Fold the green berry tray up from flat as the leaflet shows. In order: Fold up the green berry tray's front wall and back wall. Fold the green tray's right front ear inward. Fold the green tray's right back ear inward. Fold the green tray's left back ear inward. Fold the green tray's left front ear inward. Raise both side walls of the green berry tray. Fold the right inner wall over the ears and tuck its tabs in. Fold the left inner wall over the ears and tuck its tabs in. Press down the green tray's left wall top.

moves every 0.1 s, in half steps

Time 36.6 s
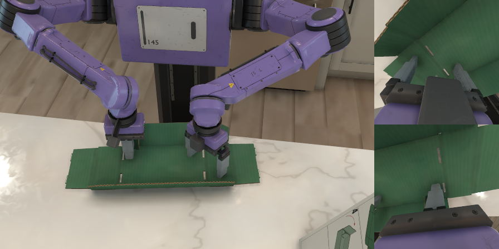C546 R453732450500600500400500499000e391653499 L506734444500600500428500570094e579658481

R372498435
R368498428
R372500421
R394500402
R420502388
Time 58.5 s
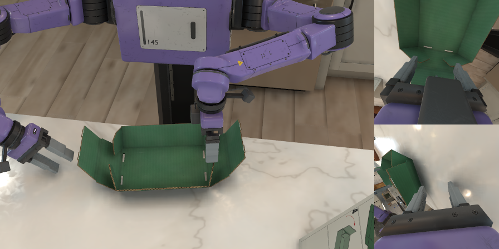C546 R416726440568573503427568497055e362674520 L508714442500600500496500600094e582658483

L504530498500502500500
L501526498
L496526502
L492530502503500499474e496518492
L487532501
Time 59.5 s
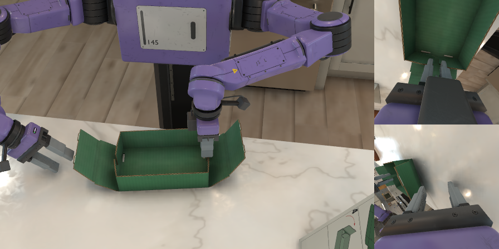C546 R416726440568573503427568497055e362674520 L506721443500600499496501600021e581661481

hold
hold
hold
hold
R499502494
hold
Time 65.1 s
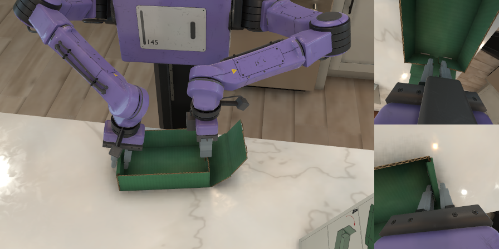C546 R450730441478598499403478497020e406647496 L505721443499600499496501600021e581661481

R497520501500500522505 L501518498503500499500
R499518502
R501512503500500507500
R502504501501500503516
R502502501
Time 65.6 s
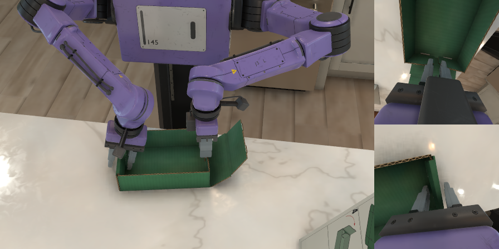C546 R450730441474597499404474497038e409646495 L505721443499600499496501600020e581661481

hold
hold
R501494498500500500500 L503512499501500498535
R502470497501500491500 L503488499
R504440498502500482500 L506462499503498499500
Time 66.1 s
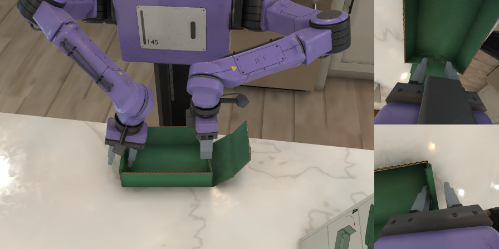C546 R451727442475597499403475497038e408646496 L506719443500600499496501600055e581660481

R503416495502500479500 L511452498508488505500
R502408497502500479500 L516430501511474512500e520476520
R489428502500500486500 L523424508513464516500e531480525
R479458503 L531426511515458517500e538486530
R477500502 L543436507517456518500
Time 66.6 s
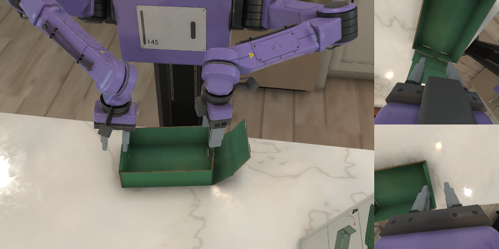C546 R449713441486599499401486497038e401641501 L510706444490599506476492597055e585656485

R481530497 L552450505518456517500
R489544498 L560464503520456518500
R496546499 L566474505518458517500
R499534502 L570484506517456518500
L573492502517456518500
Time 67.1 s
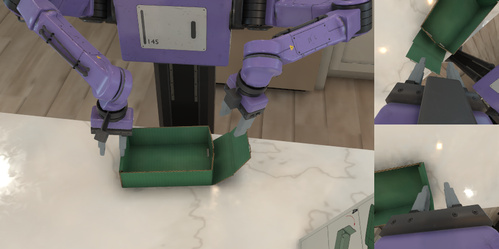C546 R447717441487599498401487497038e399643501 L523699446475596512450476583055e596657494

L572500499518456519500
L573504498518458517500
R496528502 L572510499518458517500
R496524502 L570518498518458517500
L563530498518456517500
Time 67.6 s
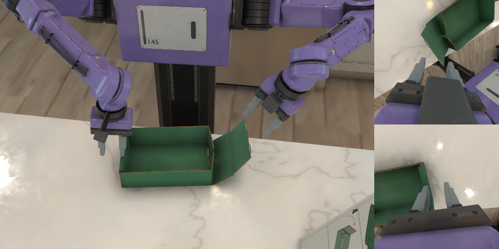C546 R447718441488599499401488497038e399643501 L538700446458590514432459561055e607664505

L555542496518456517500
L540556497518456517500
L525566495517458518500
L511572495517458518500
L500576493517456518500
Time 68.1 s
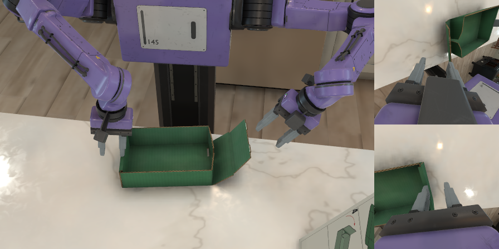C546 R447718441488599499401488497038e399643501 L544712446444582509424444533055e614673514

L494574494518456517500
L492572495518456517500
L490560493517456518500
L490548493515458517500
L494530494511470512500
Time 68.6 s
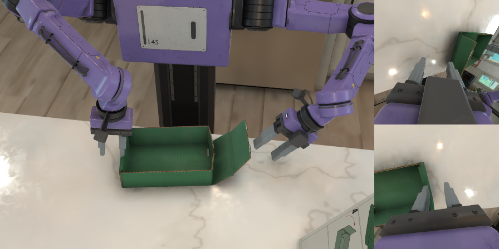C546 R447718441488599499401488497038e399643501 L543725445433574499426433502055e616679520

hold
L498506496
hold
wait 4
L497502493
hold
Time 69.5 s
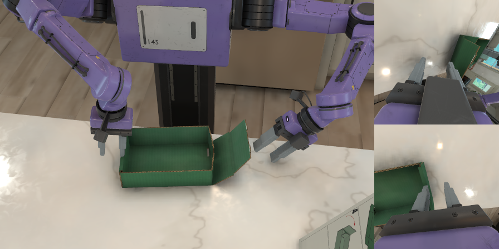C546 R447718441488599499401488497038e399643501 L543726445432573497427432498055e617680521

hold
hold
hold
L472502499501502503500
L442500500499504504500
L416490500501504506500
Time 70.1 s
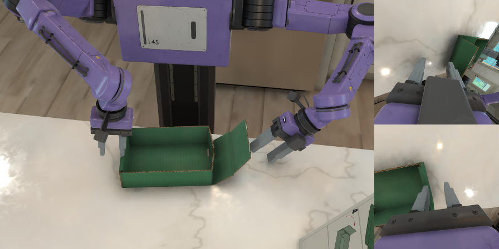C546 R447718441488599499401488497038e399643501 L539726445431572498428431498055e616679519

L403478498501502506500e484486456
L398468498e479478452
L397466497e475480447
L400470496e472472448
Re511500495 L404476497
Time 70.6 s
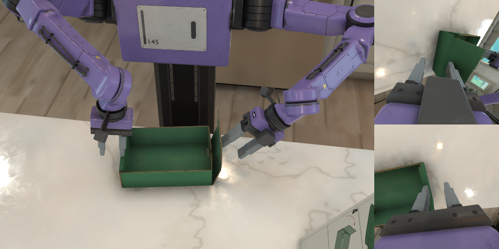C546 R447718441488599499401488497038e399643501 L519720445429571499429429499055e611674509

L413486498499500494500
L426492497499500487500
L442502498499500476500
L457510496503500463497
L474514495501500455500
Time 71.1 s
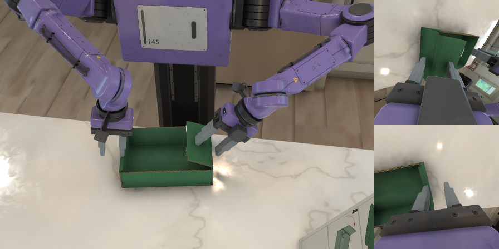C546 R447717441488599499401488497038e399642501 L505719445437578499422437499054e603666499

L489518495501500451495
L498522496500500450500e438448459
L498526496501500448495
L501532496501500448500
L501536496501500448496
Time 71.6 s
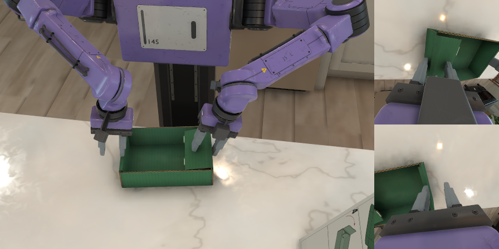C546 R447717441488599499401488497038e399642501 L504722445468595500405468499044e590654490

L501540496501500448500
L499540494501500448500
L503536495500500450500e405468469
L508530496500500452500
L509526497500500457500
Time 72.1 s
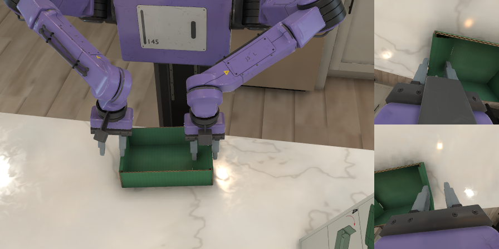C546 R447717441488599499401488497038e399642501 L505728445504600500400504499042e572646484

L509520497500500464500
L509512497501500477500
L512506496502500487490
R497524501 L517504497
L516500498501500498492
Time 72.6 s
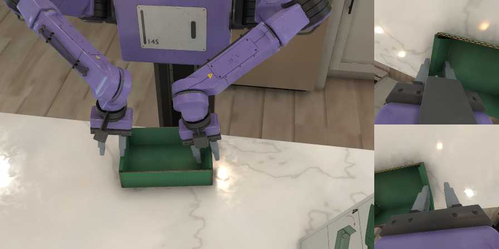C546 R447717441488599499401488497038e399642501 L508729445519598500402519499035e564643483

hold
L511502498501500496490
hold
R501502496500500500500 L498502496500500500507
hold
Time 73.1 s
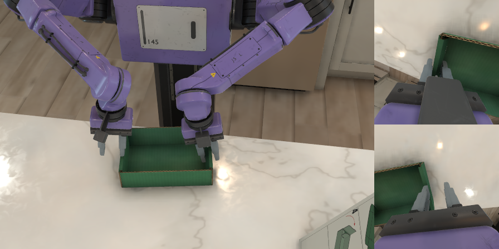C546 R447717441488599499401488497038e399642501 L509729445519598500402519499024e565643483

hold
hold
hold
R500510500 L506502499501500496500
R500514500 L510502499502500494500
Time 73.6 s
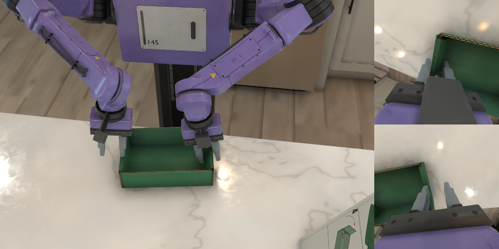C546 R448717441489599499401489497038e399642501 L509729444519598500402519499032e565643483

R500516500 L510502499502500494490
L508502498501500496482
L506504499
hold
hold
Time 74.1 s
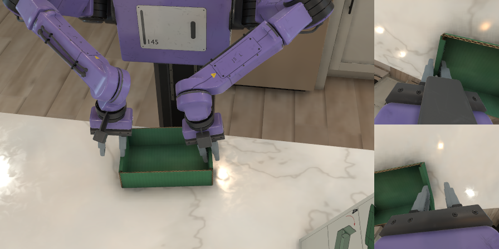C546 R448717441489599499401489497038e399643501 L510729445520598500402520499019e565642483

L504504498501500496492
hold
hold
L506510499500500488504
L507516500502500482500
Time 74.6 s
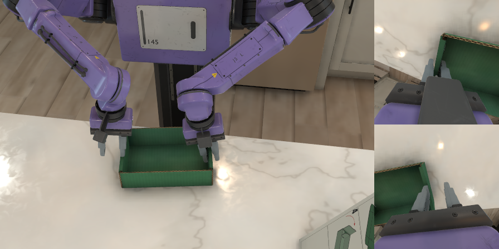C546 R448717441489599499401489497038e399643501 L510729445519598500402519498018e566643484

L510520499501500477500
L510524499500500474507
L510526499
L507524500
L507518500502500494500
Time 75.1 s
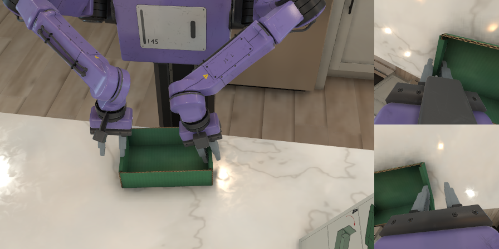C546 R448718441489599498401489497038e399643501 L510729445527596500404527498022e560641483

R498514499 L504510501502500497516
L503508499501500498500
L498490496
L497464498499500509500e526492512
L497436498501500517500e545486522
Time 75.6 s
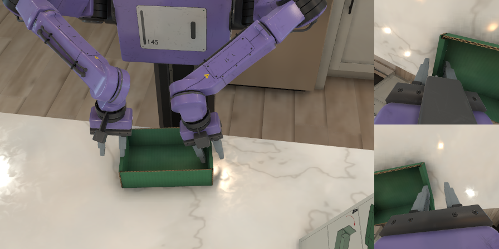C546 R448718441490599499401489497038e399643501 L510727445526597500403526498038e561641483

L497414498500500522500e557482530
L499408497500500522500
L511430498
L521462497
L523500498
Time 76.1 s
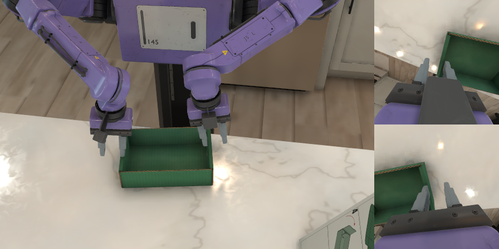C546 R448717441489599499401489497038e399643501 L512713445515599500401515499038e571638489

L518530498
L511544498
L505548496
L501536498e505516489
hold
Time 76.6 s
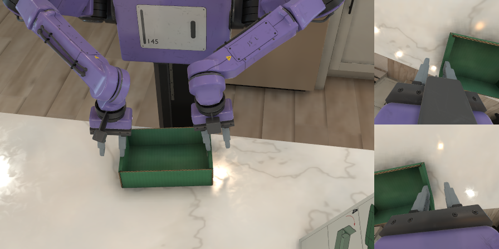C546 R447717441489599498401489497038e399643501 L513718445514599500401514498037e573639489

hold
L502528497
hold
hold
R500494500503500499500 L501506498502500501500
R500472500502500497500 L501484498502500504500
